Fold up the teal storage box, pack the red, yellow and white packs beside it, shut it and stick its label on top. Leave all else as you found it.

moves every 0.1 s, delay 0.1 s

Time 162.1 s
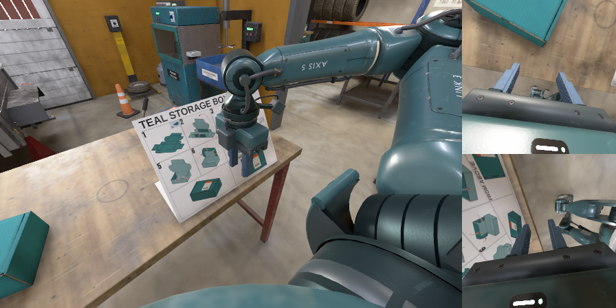C540 R507576327501600499562499422034e580514330 L401580263473591531576500566070e378529181 E464540

B498458513
B498457513
B498457513
B497458513
B497458513
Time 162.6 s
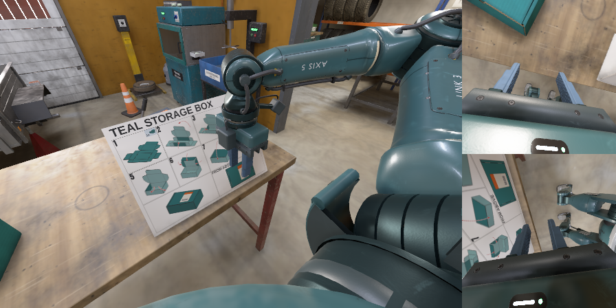C540 R507576327501600499562499422034e580514330 L401580263473591531576500566070e378529181 E464540

B497458513
B498458513
B498458513
B498458513
B497459513
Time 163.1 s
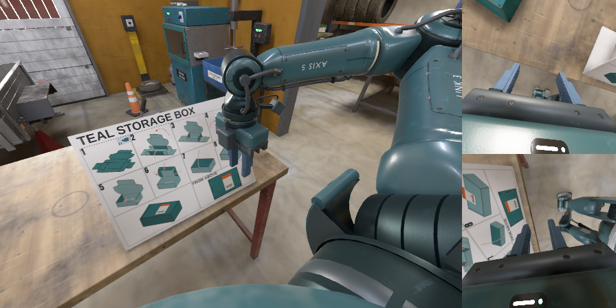C540 R507576327501600499562499422034e580514330 L401580263473591531576500566070e378529181 E464540

B497460513
B498461513
B498461512
B498461512
B497462512
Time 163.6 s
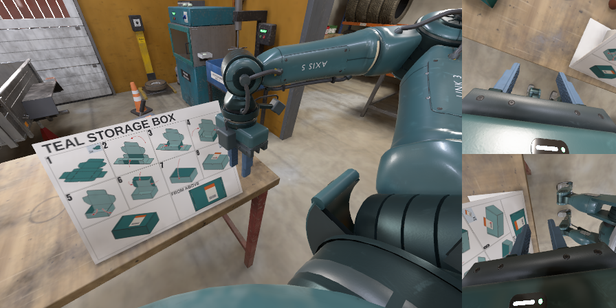C540 R507576327501600499562499422034e580514330 L401580263473591531576500566070e378529181 E464540

B498462512
B498463511
B498465511
B497466511
B498466511
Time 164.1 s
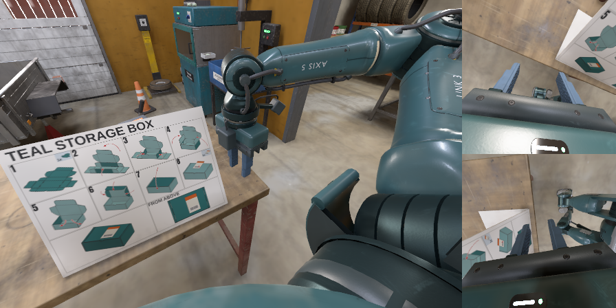C540 R507576327501600499562499422034e580514330 L401580263473591531576500566070e378529181 E464540

B498466510
B498467510
B498469510
B498470510
B498471509
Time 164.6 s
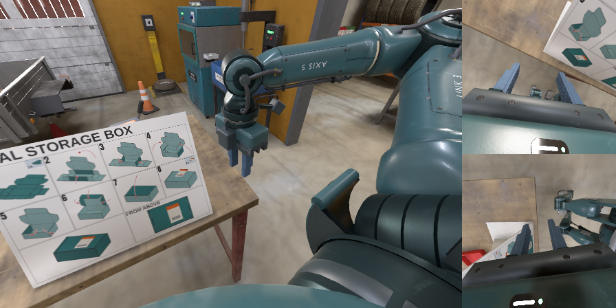C540 R507576327501600499562499422034e580514330 L401580263473591531576500566070e378529181 E464540

B498472508
B498473508
B499475508
B499476508
B499477507
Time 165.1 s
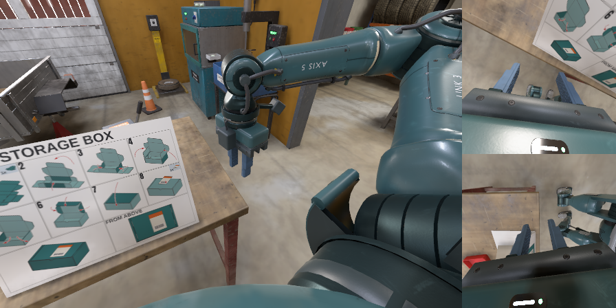C540 R507576327501600499562499422034e580514330 L401580263473591531576500566070e378529181 E464540

B498478507
B498479506
B498481506
B499482506
B499484505
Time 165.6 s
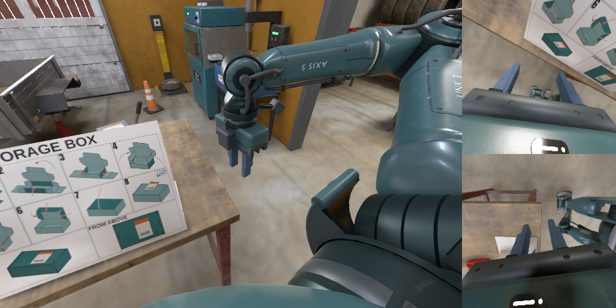C540 R507576327501600499562499422034e580514330 L401580263473591531576500566070e378529181 E464540

B499485505
B499487504
B499488504
B500489503
B500491503
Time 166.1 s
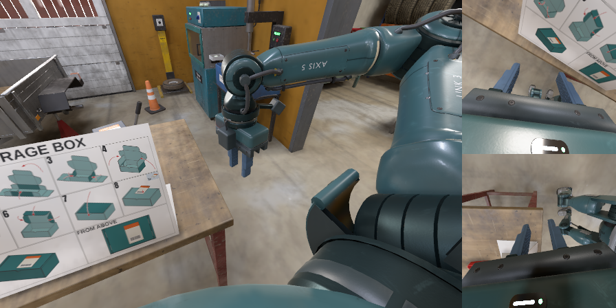C540 R507576327501600499562499422034e580514330 L401580263473591531576500566070e378529181 E464540

B500493502
B499494502
B499495501
hold
hold
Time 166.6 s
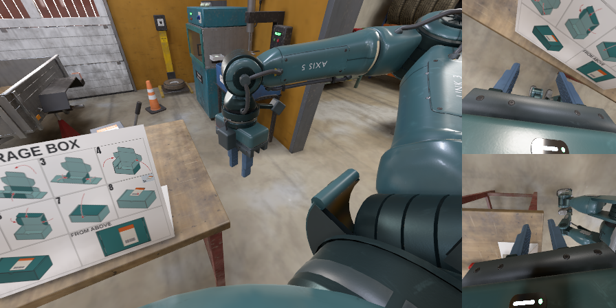C540 R507576327501600499562499422034e580514330 L401580263473591531576500566070e378529181 E464540

B500499502
B499497504
B499494507
B498491510
B497489514
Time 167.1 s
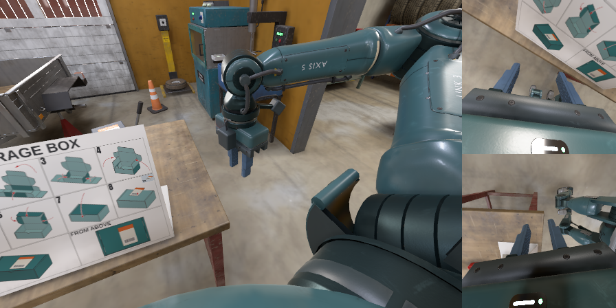C540 R507576327501600499562499422034e580514330 L401580263473591531576500566070e378529181 E464540

B496487518
B496484521
B495481523
B495479526
B494477529
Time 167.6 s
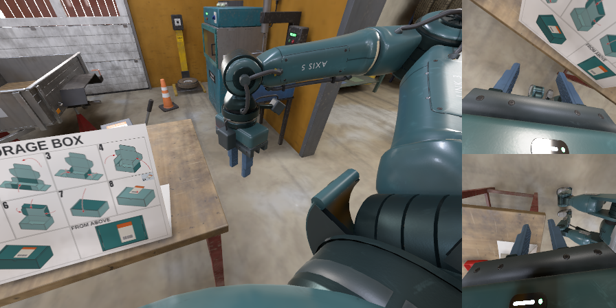C540 R507576327501600499562499422034e580514330 L401580263473591531576500566070e378529181 E464540

B494475533
B493472535
B493470537
B492469539
B492467542
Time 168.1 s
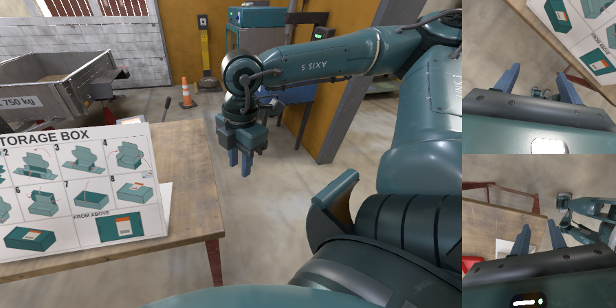C540 R507576327501600499562499422034e580514330 L401580263473591531576500566070e378529181 E464540

B492466544
B492464546
B491463547
B491461548
B491460550
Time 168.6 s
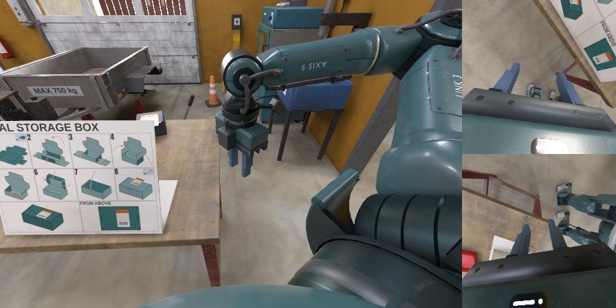C540 R507576327501600499562499422034e580514330 L401580263473591531576500566070e378529181 E464540

B491459551
B490459552
B490459552
B490459552
B491459553
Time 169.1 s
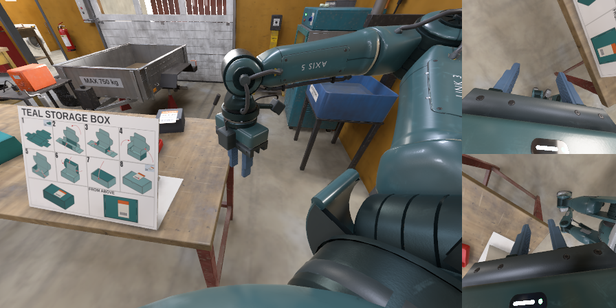C540 R507576327501600499562499422034e580514330 L401580263473591531576500566070e378529181 E464540

B491459552
B491459552
B490459552
B490460551
B491460550
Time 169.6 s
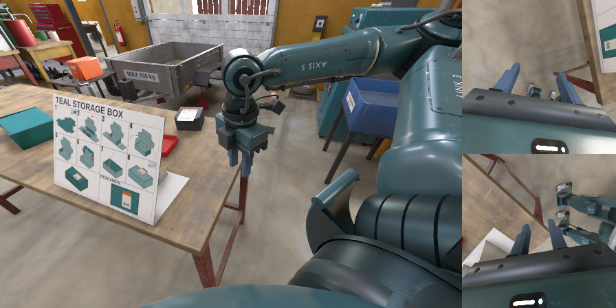C540 R507576327501600499562499422034e580514330 L401580263473591531576500566070e378529181 E464540

B491461548
B491462547
B491464546
B492466544
B492467542
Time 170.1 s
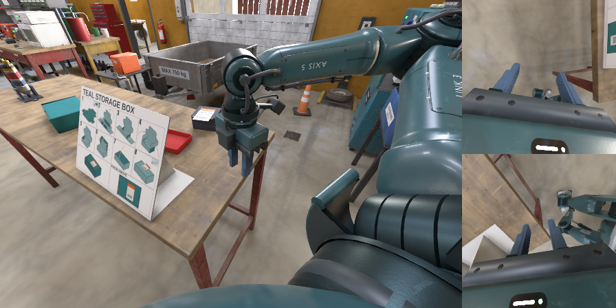C540 R507576327501600499562499422034e580514330 L401580263473591531576500566070e378529181 E464540

B493469540
B493471537
B493473534
B493474532
B494477530
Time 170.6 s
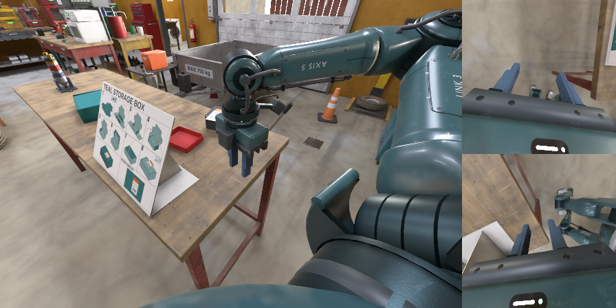C540 R507576327501600499562499422034e580514330 L401580263473591531576500566070e378529181 E464540

B495479526
B496482523
B496484520
B496487517
B497489514
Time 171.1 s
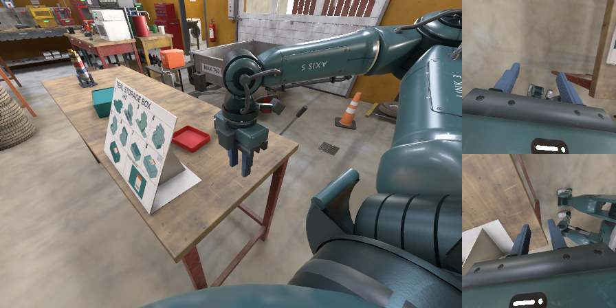C540 R507576327501600499562499422034e580514330 L401580263473591531576500566070e378529181 E464540

B498492511
B499495507
B499497503
hold
hold
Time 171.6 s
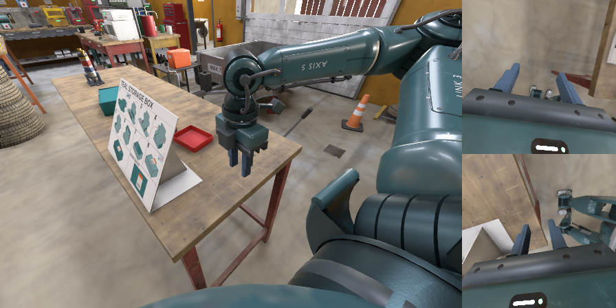C540 R507576327501600499562499422034e580514330 L401580263473591531576500566070e378529181 E464540

hold
R500500503501502500500
R500501521505510500500e501505502
R500502541510519501500e500509503
R500503550512524501500
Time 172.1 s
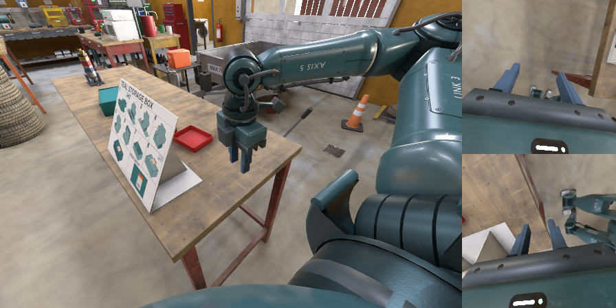C540 R507576335501600506551505414034e581516331 L401580263473591531576500566070e378529181 E464540

R499503552513525501500
R500502552513525501500
R500502551513525501500e490504507
R500502551513525501500
R500502551513525501500
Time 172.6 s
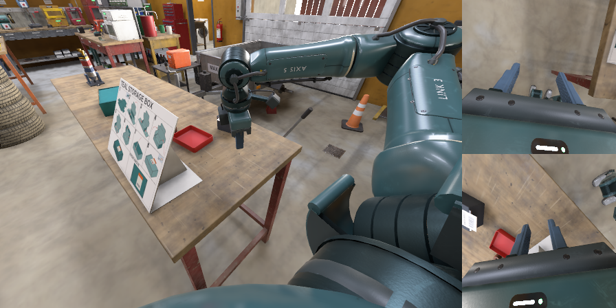C540 R507578362507596526507526404034e576517334 L401580263473591531576500566070e378529181 E464540

R501502551513525501500
R501502550514525501500
R499502550514525501500
R496503549514523501500
R490504549514517499500e464506510
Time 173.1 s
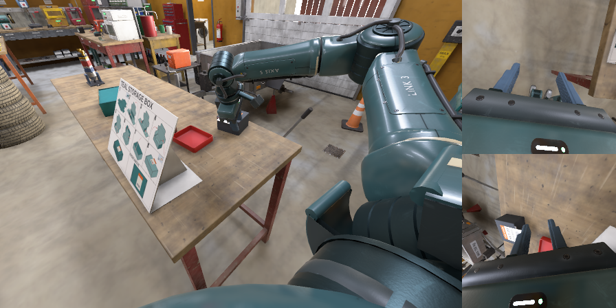C540 R507579389521589541465546419034e563517338 L401580263473591531576500566070e378529181 E464540

R485505550515510496500e460511510
R479506550515504494500e453512509
R475507548515501493500
R472507547515500492500
R473507543514499492500
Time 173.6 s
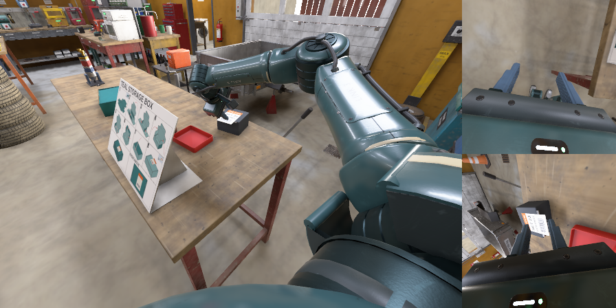C540 R497583415535572559463569438034e538524342 L401580263473591531576500566070e378529181 E464540

R482504527509499495500
R492501510
hold
R499500500501499500500
hold
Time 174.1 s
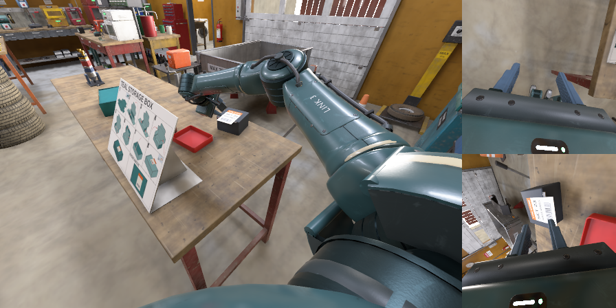C540 R492584422538566565467575443034e528529341 L401580263473591531576500566070e378529181 E464540

hold
R498512500504499497500e497509500
R497524500509499495500e493520501
R495531500511499494500e488525500
R496527501511499494500e489526499
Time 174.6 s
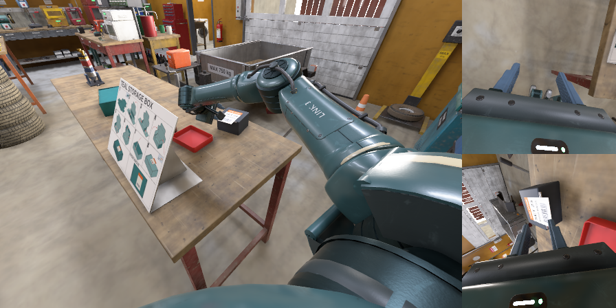C540 R491591422541556572472583451034e526535341 L401580263473591531576500566070e378529181 E464540

R497516500507500496500e493520499
hold
hold
hold
R505506507
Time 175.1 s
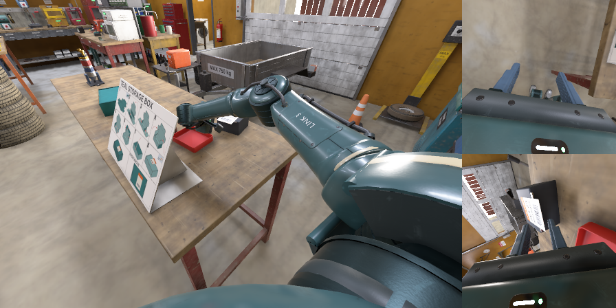C540 R490595422543550575475587457034e524540341 L401580263473591531576500566070e378529181 E464540

R509512514
R511514517
R509511516
R506507510
R502503504
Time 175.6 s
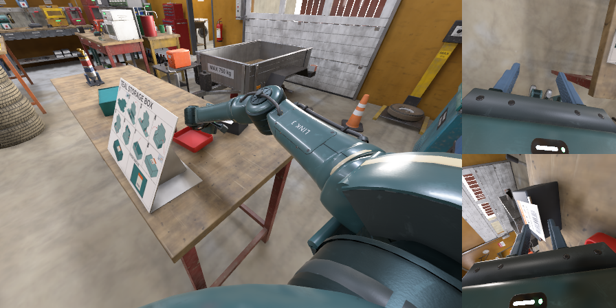C540 R495601429543550575475587456034e522546340 L401580263473591531576500566070e378529181 E464540

hold
R500499500500500500494
hold
R500500500500500500494
hold
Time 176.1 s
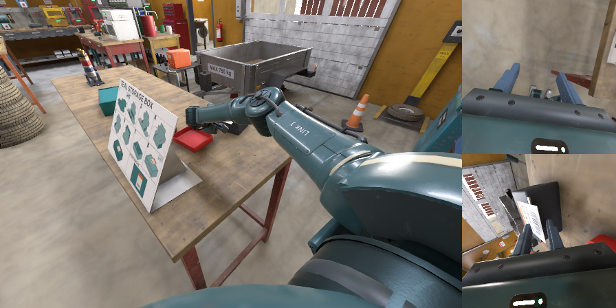C540 R495601429543550575475587457024e522546340 L401580263473591531576500566070e378529181 E464540

R500500500500500500494
hold
R500500500500500500494
hold
R500500500500500500496
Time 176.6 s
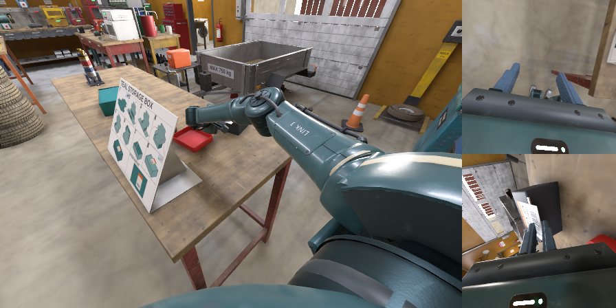C540 R495601429543550575475587457012e522546340 L401580263473591531576500566070e378529181 E464540

hold
R500500500500500500497
hold
hold
hold
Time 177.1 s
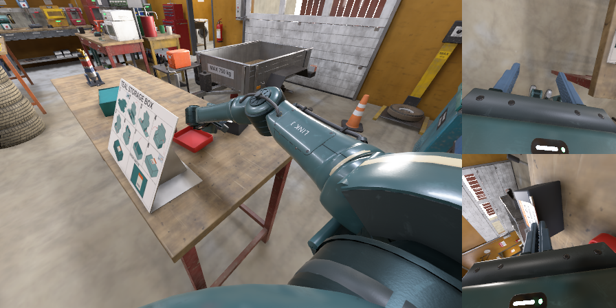C540 R495600430543549576475587458004e522546341 L401580263473591531576500566070e378529181 E464540

hold
R500501500499500500504
R500497500
R499493499
R498490496498500501504
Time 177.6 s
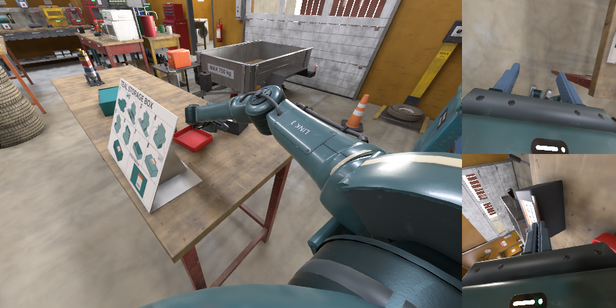C540 R495598430543549576475587458001e523544341 L401580263473591531576500566070e378529181 E464540

R496486494499500501490
R496480493
R498478496499500500500
R499477498
R499474498
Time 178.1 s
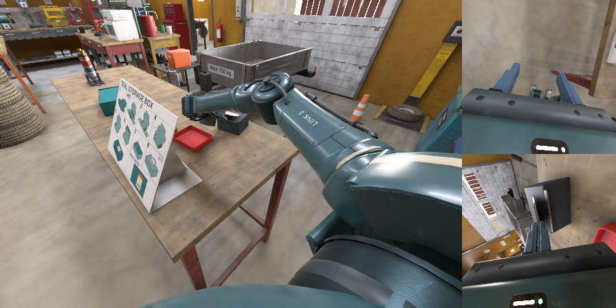C540 R494588427543550575475586456000e526537341 L401580263473591531576500566070e378529181 E464540

R500469497
R503461494500496500500
R506455490500492500500
R507453485500489500500
R504456481500488500500
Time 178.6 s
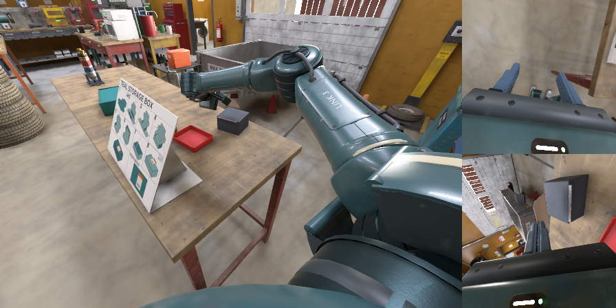C540 R495568423535550579479586454000e539524342 L401580263473591531576500566070e378529181 E464540

R501462477500485499500
R498470472500482499500e541479492
R495476467500480500500
R493480463499479500500
R492482461499479500500
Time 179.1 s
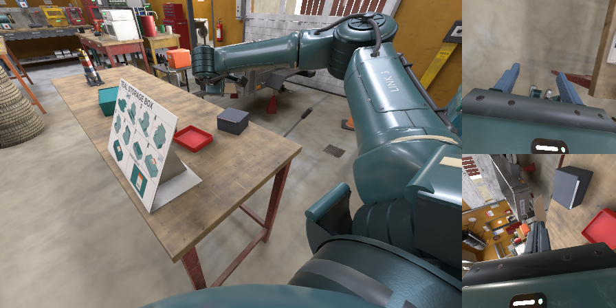C540 R494552407507550586496587450000e561514338 L401580263473591531576500566070e378529181 E464540

R491482461500479500500
R491482460500479500500
R491483459499479500500
R492483459499479500500
R492482459499478500500
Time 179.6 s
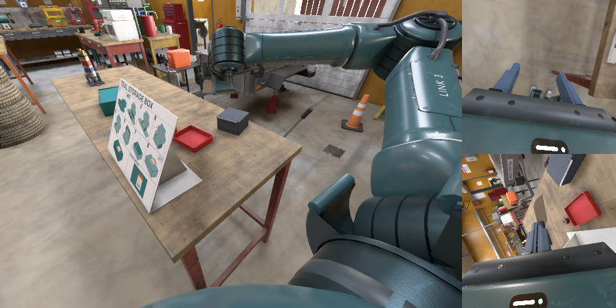C540 R490542385474550583515587452000e578515332 L401580263473591531576500566070e378529181 E464540

R491482459499478500500e525504487
R491482458499479500500e523504488
R492482457500479500500e520506489
R493483461500480500500e517506490
R496489476499487500500
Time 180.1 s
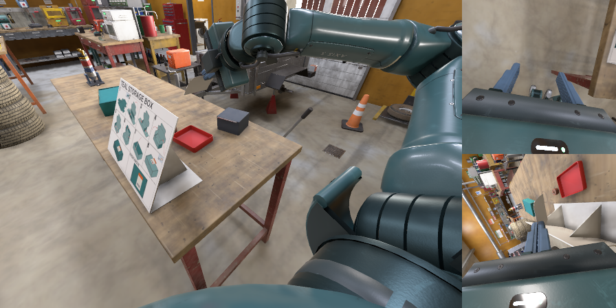C540 R486532363445550567532587462000e590518326 L401580263473591531576500566070e378529181 E464540

R498496491499495500500
hold
hold
hold
B500501499
B501503496
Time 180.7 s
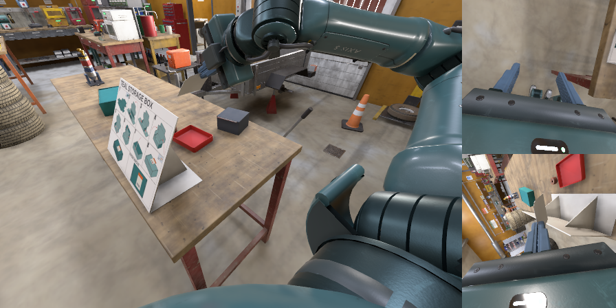C540 R485531361442550564534587463000e590518325 L401580263473591531576500566070e378529181 E464540

B501506493
B502509489
B503512487
B503514484
B503516481
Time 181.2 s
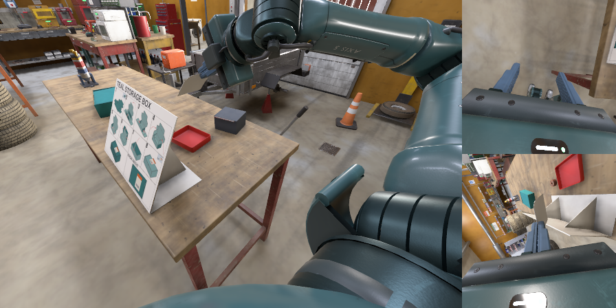C540 R485531361442550564534586463000e590518325 L401580263473591531576500566070e378529181 E464540

B504518478
B505521475
B506523473
B506525471
B506526468
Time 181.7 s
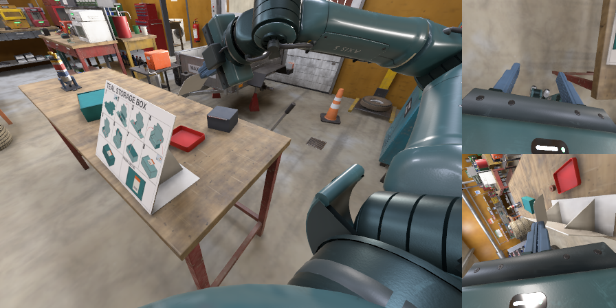C540 R485531361442550564534587463000e590518325 L401580263473591531576500566070e378529181 E464540

B507528466
B508531463
B508532462
B508533460
B509535458
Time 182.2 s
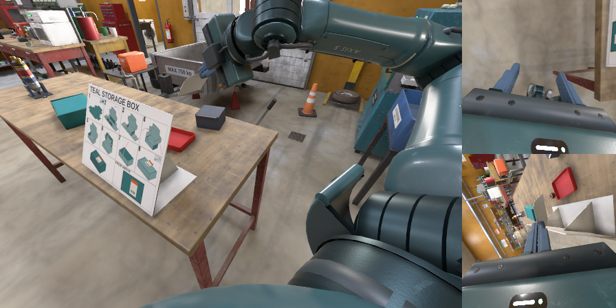C540 R485531361442550564534587463000e590518325 L401580263473591531576500566070e378529181 E464540

B509537456
B509537456
B510538455
B510539454
B510540452
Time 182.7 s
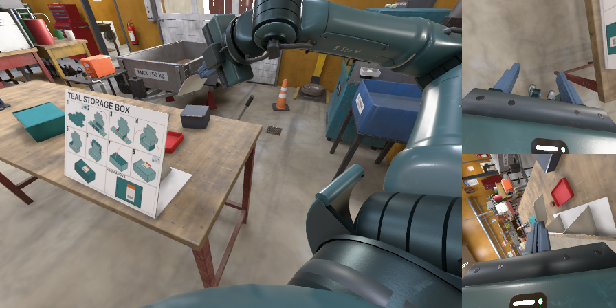C540 R485531361442550564533587463000e590518325 L401580263473591531576500566070e378529181 E464540

B511541451
B511541451
B511541451
B510540451
B510540451
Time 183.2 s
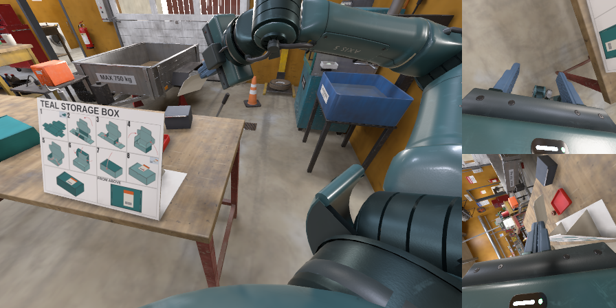C540 R485531361442550564534587463000e590518325 L401580263473591531576500566070e378529181 E464540

B510541451
B510540453
B510539453
B510538454
B510538454
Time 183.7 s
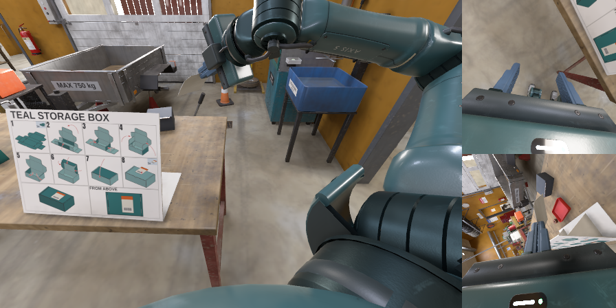C540 R485531361442550564533587463000e590518325 L401580263473591531576500566070e378529181 E464540

B510538456
B509536457
B509535459
B508533461
B508531463
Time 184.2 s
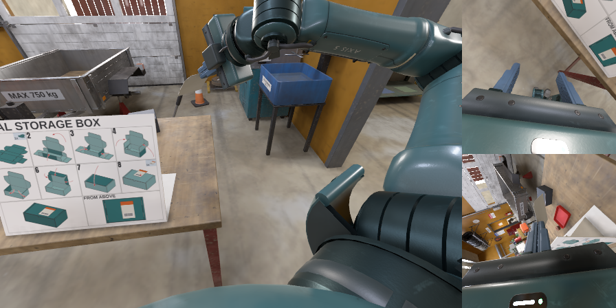C540 R485531361442550564533587463000e590518325 L401580263473591531576500566070e378529181 E464540

B507529464
B507528466
B506526469
B506524472
B505522474
